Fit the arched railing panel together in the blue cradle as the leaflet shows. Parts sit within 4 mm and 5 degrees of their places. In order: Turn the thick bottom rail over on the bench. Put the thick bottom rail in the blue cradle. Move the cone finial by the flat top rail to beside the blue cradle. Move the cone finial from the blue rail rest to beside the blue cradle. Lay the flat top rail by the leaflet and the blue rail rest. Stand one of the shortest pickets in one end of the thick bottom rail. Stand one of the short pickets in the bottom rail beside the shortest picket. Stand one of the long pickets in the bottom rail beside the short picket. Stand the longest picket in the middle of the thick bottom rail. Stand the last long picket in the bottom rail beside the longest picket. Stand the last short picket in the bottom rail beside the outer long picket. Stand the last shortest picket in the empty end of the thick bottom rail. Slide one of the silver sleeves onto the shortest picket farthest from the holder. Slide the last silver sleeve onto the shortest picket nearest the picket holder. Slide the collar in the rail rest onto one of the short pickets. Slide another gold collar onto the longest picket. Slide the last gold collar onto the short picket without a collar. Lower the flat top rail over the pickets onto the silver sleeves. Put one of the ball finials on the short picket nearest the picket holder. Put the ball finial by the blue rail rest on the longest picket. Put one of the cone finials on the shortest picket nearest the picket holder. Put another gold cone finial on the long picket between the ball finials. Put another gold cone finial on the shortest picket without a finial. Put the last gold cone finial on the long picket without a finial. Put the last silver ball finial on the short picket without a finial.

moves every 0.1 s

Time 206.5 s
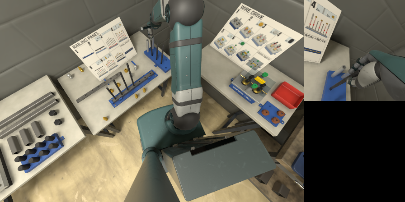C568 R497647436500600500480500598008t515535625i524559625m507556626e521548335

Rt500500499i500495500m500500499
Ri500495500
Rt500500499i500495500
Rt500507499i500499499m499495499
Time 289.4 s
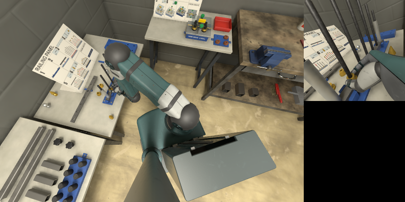C568 R421688350410544495494500600009t516529624i515561625m507545563e469580326

Rt500505499i501495499
Rt499500500i500500501
Rt500498500i500502500
Rt500496500i500504500
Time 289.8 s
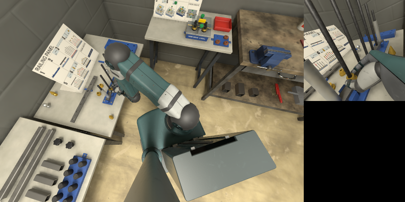C568 R421689350410544495494500600011t516528624i515563626m507545563e469580326

Rt500493500i500508499m500500502
Rt499495500m500501504
Rt499498500m500500506
Rm500500506
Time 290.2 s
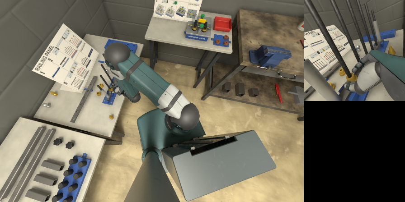C568 R421689349410544495494500600021t516522624i515570625m507545567e469580326

Rm500499505
Rm500499505
Rm500500502
Rm500500502
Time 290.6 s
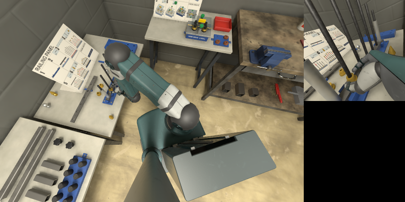C568 R421689349410544495494500600020t515523624i515571625m507544573e469580326

Rm500499501
R506495500500501500500t500491500i500509500m500499501
R515487501500502500500m500499501
R524476501500504500500t500492500
R529467501500504500500
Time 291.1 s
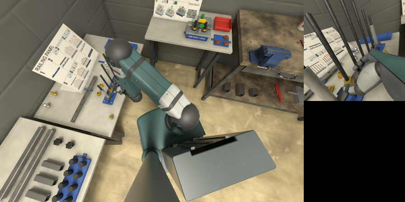C568 R425685350410544497496500600030t515516624i515579625m507543574e472575326

R525460501501503498500
R517457502502501494500
R508455502503498489500
R503453503504495485500
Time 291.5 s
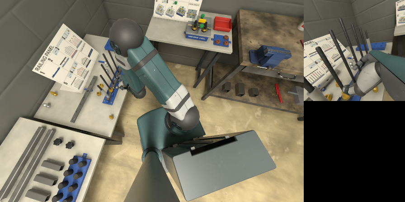C568 R434667351414551500499498600033t515514624i515580625m507543574e483555321

R501452503504494483500
R499453503504493482500
R497456502503492482500
R495459502503491482500
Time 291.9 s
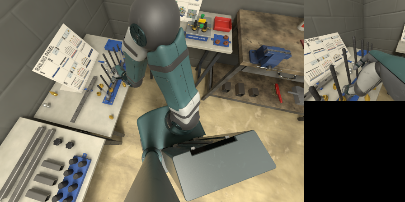C568 R435649352429570496488494599033t515514624i515580625m507543574e503535304

R494462502503490483500
R493464502502489483500
R491468502502489483500
R489473501501488484500
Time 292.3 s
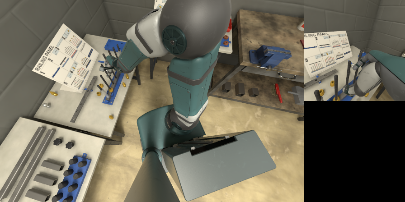C568 R433636352446584491474494596033t515514624i515580625m507543574e516528293

R486479501501488485500
R482485500500487485500
R478493499500487486500
R475501497500486486500
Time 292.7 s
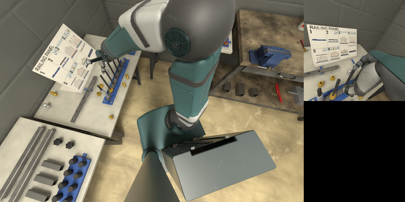C568 R427628352470594483455501589033t515514624i515580625m507543574e514528293

R471509497499486487500
R467517496499486487500
R466524496498486487500
R467528495498485487500
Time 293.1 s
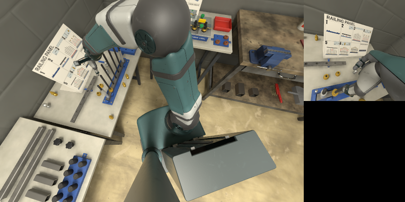C568 R415635351493597478439513578033t515514624i515580625m507543574e501534300

R471530495498486488500
R476531493498486488500
R481533492498486488500
R484536489498485488500
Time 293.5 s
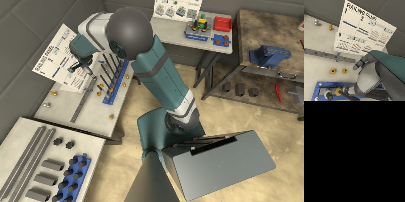C568 R406647348515596476428528564033t515514624i515580625m507543574e486544306

R485540488498485489500
R485545486498485490500
R487550488498487491500
R490553489498489493500
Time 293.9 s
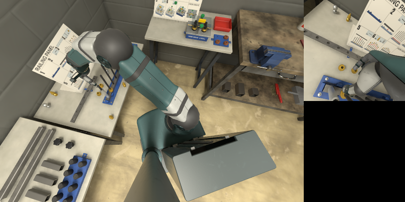C568 R401666343535591478422541547033t515514624i515580625m507543574e473558310

R494549493499492495500
R497541496
R499527498500499500500
R500513499
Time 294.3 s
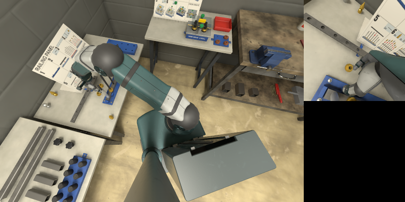C568 R399682341541589479421546540033t515514624i515580625m507543574e466570312

hold
hold
hold
R500506500
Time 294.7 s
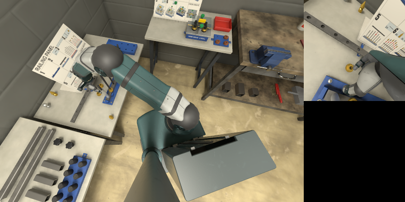C568 R399683341540589479421545540033t515514624i515580625m507543574e466570312

R499513499
R499518499
R500518499500499500500
R499512495
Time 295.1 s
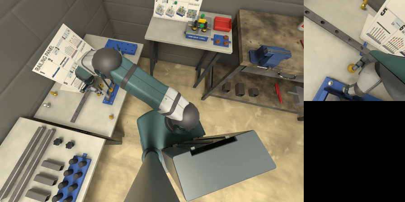C568 R399690341541589480420545540033t515514624i515580625m507543574e464574313

R498506490500498500500
R497501485500497500500
R497501482500496500500
R496500481500496500500
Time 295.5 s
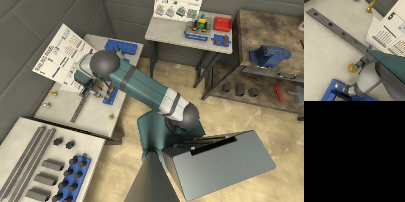C568 R398691335541589482419545536033t515514624i515580625m507543574e463574310

R495500480500496500500i500501501
R495500481500497500500
R496500480500497500500
R496500481500496500500
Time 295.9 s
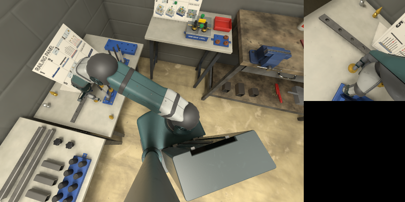C568 R396691327542589484417545532033t515513624i515580626m507543574e461573306

R496500481500496500500
R496500483500497500500
R496500485500497500500
R498500490
